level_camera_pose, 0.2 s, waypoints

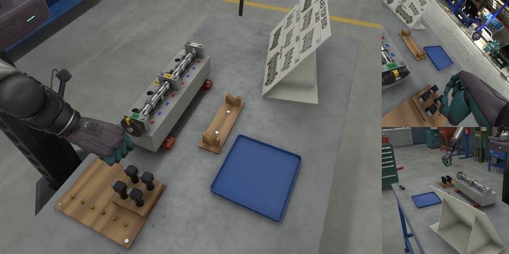R -200 524 362, 0 100 0, 100 0 -5, 1, tips 18 35 106, 19 56 108, 7 45 65, -10 42 57, -22 41 52. Base. Camera 1568, -4 76 65, 100 5 0
R450631341500600500600500495001t500500500i500500500m500500500r500500500l500500500 B500500500

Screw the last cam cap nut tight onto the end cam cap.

R450628368500600500600500492001t500503498i501497498l501499500
